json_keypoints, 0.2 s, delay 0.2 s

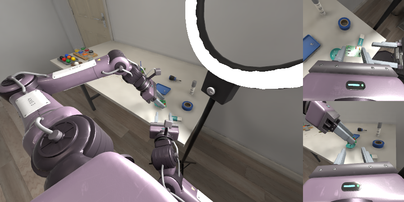R 385 298 877, 70 69 -18, 70 -72 0, 49. L 432 356 892, 48 -43 -76, -66 -75 1, 49. Camera 108 66 1311, 48 54 -69, 75 -66 0
{"right": {"points": [300.4, 215.1, 898.6, 360.7, 322.3, 877.1, 409.0, 273.0, 877.0]}, "left": {"points": [373.9, 407.1, 983.9, 409.1, 329.6, 892.5, 454.7, 381.8, 892.1]}}

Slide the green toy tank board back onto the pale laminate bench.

{"right": {"points": [269.0, 184.2, 897.3, 314.7, 306.5, 876.4, 392.1, 227.3, 876.2]}, "left": {"points": [365.0, 476.4, 967.8, 412.3, 407.0, 876.2, 447.5, 461.0, 876.2]}}
